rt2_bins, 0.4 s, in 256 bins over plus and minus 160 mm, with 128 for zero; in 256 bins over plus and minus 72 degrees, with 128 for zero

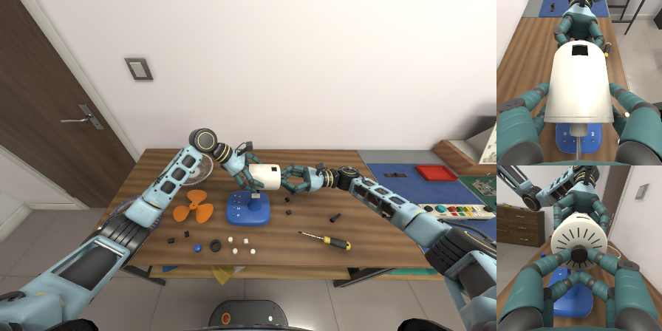R 501 -125 210, 4 100 -8, 99 -2 17, 16, tips 18 -16 129, 19 16 130, -19 5 126, -19 -4 126. L 500 -30 233, -1 -71 -70, -100 2 -1, 77, tips 19 46 130, 19 -47 131, -19 -48 131, -19 48 131. Base. Head 0 47. Camera 132 -1 681, 68 0 -73, 0 -100 0

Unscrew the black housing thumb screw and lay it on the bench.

0 137 128 137 126 39 129 252 128 128 128 128 128 128 128 128 128 128 128 128 128 128 128 128 128 128 113 128 128 128 128 128 128 128 128 128 128 128 128 128 128 128 128 128
